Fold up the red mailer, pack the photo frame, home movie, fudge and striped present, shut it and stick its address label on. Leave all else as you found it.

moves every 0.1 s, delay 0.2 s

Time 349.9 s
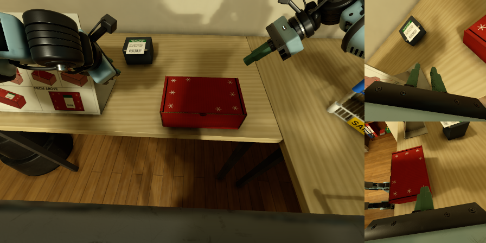C555 R549574351431572504506500600000e613538276 L449574348500573568555557439028e381516278 E502556

L501506558510516519500e525506520
L501507557510516518500e523509518
L501510549511513515500e521514517
L501515539511510512500
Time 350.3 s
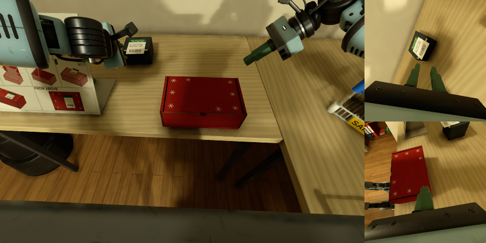C555 R549573351431572504506500600000e613538276 L450577377499560580517579441028e391517286 E502556

L501524525512506507500
L501526513512502502500
L500518504508500500500
hold
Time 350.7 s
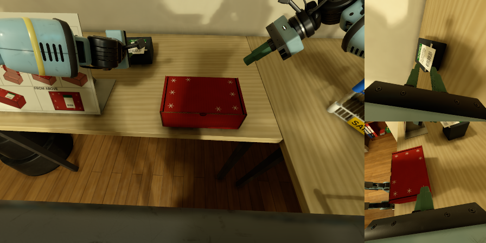C555 R549573351431572504506500600000e613538276 L451585391502545589499589455028e399526293 E502556

L500500500
hold
L500502501
L502504508500499500500
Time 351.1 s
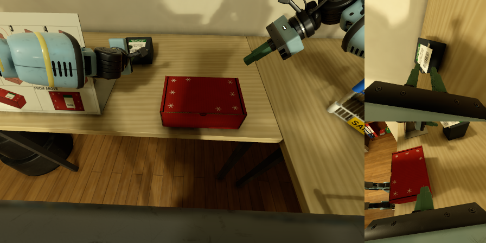C555 R549573351431572504506500600000e613538276 L451588392502541591500591459028e399532294 E502556

L505506515500498500500
L507508518500497500500
L506507516
L503504509500499500500e513503506
